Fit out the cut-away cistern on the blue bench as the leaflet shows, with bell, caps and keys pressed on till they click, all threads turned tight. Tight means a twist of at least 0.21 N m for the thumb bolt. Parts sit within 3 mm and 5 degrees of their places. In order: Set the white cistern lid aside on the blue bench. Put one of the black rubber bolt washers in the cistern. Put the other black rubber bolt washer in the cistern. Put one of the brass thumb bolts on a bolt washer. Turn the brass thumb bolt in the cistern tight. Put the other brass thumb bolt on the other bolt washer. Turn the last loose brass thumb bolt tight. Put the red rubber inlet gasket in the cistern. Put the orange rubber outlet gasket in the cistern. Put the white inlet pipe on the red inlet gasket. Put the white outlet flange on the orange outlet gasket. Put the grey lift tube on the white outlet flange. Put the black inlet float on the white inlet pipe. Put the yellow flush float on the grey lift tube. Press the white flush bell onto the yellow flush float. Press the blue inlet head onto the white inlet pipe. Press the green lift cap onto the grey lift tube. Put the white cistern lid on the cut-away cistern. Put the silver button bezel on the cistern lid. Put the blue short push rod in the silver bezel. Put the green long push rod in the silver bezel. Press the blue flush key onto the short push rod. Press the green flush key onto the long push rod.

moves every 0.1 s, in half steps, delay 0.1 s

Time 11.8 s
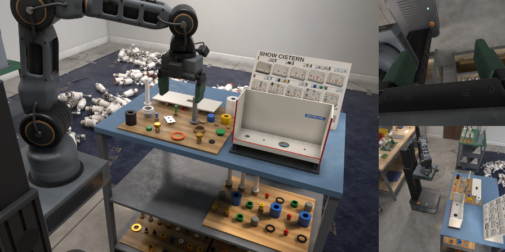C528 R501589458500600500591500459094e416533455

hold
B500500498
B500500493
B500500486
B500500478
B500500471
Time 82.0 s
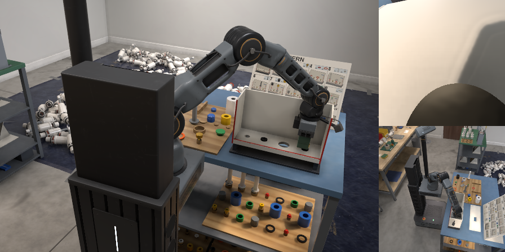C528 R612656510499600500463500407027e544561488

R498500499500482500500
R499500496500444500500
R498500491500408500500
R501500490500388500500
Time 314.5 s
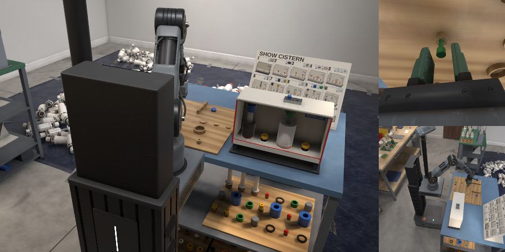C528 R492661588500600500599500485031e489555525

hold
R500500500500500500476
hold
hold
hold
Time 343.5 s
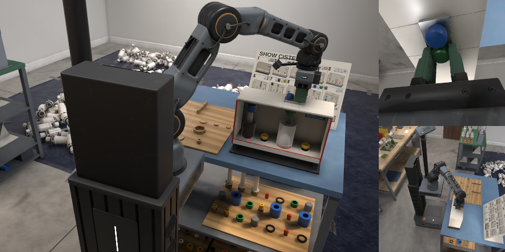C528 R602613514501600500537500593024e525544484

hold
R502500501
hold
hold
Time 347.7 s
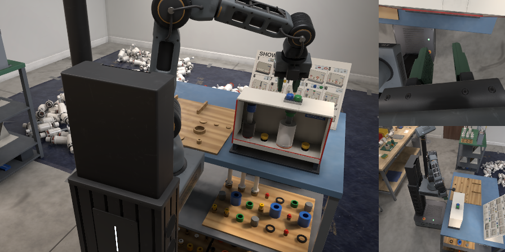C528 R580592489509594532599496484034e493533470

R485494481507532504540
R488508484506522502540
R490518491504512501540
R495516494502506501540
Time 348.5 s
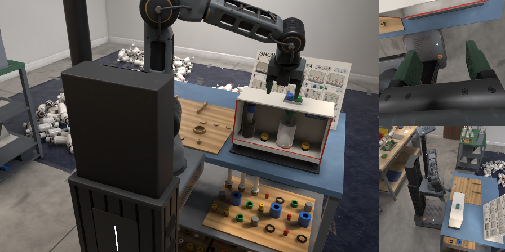C528 R577594484514593535593500462075e486533470

hold
hold
hold
hold
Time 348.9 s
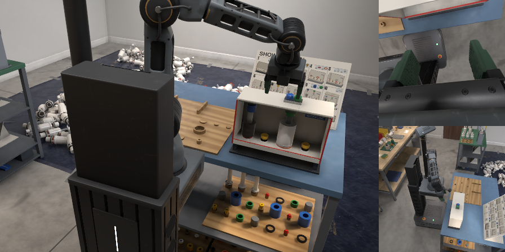C528 R577594485514593535593500462081e486533470

hold
hold
hold
hold
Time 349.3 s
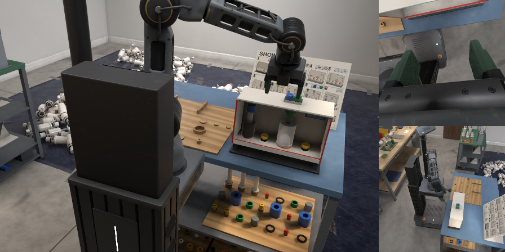C528 R577594485514593535593500462081e486533470

done
